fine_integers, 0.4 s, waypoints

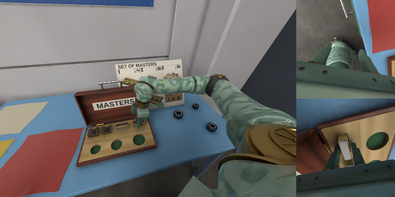R 480 -217 845, 8 17 -98, -91 41 0, 30. L 405 290 908, 1 -1 -100, 51 -86 1, 70. Base. Head -38 38. Camera 190 -53 1261, 62 -48 -62, -62 -79 0
48031,-21706,84536,-16171,25011,1579,2969,40521,28977,90843,30170,8310,147,6954,0,0,0,-6632,6637

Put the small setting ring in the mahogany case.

46534,-23160,89024,-16180,25051,1589,3569,40503,28987,90845,30107,8292,211,6954,17,25,-2,-6627,6637
